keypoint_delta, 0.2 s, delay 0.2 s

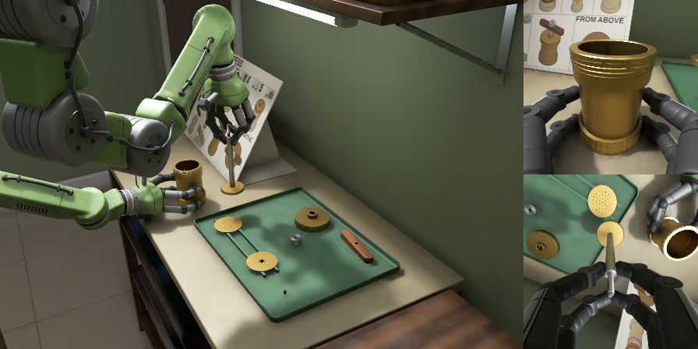R -80 479 1085, 8 98 16, -89 0 46, 5, tips 18 -11 146, 18 11 146, -18 5 143, -18 -5 143. L -206 650 1142, 76 19 62, 63 -1 -77, 65, tips 18 41 147, 18 -40 147, -18 -42 147, -18 42 147. Base. Camera 683, -2 47 88, 100 3 0

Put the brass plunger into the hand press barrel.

R434448547488501509495501497t500520489i500470482m500478487r500522487 L500500500502500497497500504i500500500m500540489r500460489 B500500500
